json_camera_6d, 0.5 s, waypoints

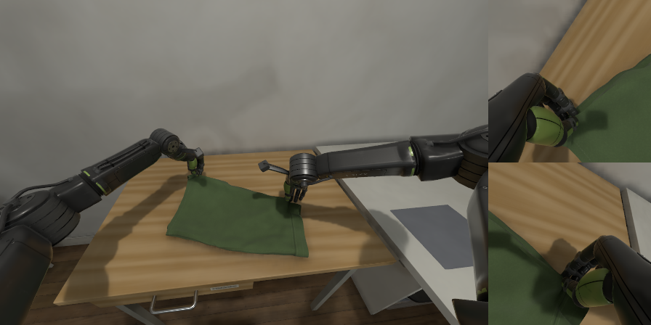R 156 131 609, -4 86 51, 31 -47 82, 0, tips 16 48 121, 19 58 126, 4 53 124, -13 51 122, -28 52 109. L -190 47 693, -3 82 57, -35 53 -78, 0, tips 16 -45 122, 19 -59 125, 4 -54 124, -13 -52 122, -27 -53 110. Base. Head -6 38. Camera 1325, 0 -79 -61
{"right": {"position": [0.156, 0.131, 0.609], "rotation": [-0.950, -0.193, 0.246, 0.310, -0.474, 0.824], "gripper": 0.000, "thumb": [0.016, 0.048, 0.121], "index": [0.019, 0.058, 0.126], "middle": [0.004, 0.053, 0.124], "ring": [-0.013, 0.051, 0.122], "little": [-0.028, 0.052, 0.109]}, "left": {"position": [-0.190, 0.047, 0.693], "rotation": [0.937, 0.220, -0.272, -0.348, 0.526, -0.776], "gripper": 0.000, "thumb": [0.016, -0.045, 0.122], "index": [0.019, -0.059, 0.125], "middle": [0.004, -0.054, 0.124], "ring": [-0.013, -0.052, 0.122], "little": [-0.027, -0.053, 0.110]}, "base": [0.000, 0.000, 0.000], "head": [-0.107, 0.655]}

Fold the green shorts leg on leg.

{"right": {"position": [0.156, 0.135, 0.621], "rotation": [-0.946, -0.204, 0.253, 0.321, -0.467, 0.824], "gripper": 0.000, "thumb": [0.019, 0.068, 0.110], "index": [0.019, 0.038, 0.118], "middle": [0.005, 0.048, 0.121], "ring": [-0.013, 0.051, 0.122], "little": [-0.028, 0.052, 0.109]}, "left": {"position": [-0.188, 0.055, 0.714], "rotation": [0.933, 0.224, -0.282, -0.359, 0.513, -0.780], "gripper": 0.000, "thumb": [0.019, -0.066, 0.110], "index": [0.020, -0.041, 0.118], "middle": [0.005, -0.049, 0.122], "ring": [-0.013, -0.052, 0.122], "little": [-0.027, -0.054, 0.110]}, "base": [0.000, 0.000, 0.000], "head": [-0.107, 0.655]}
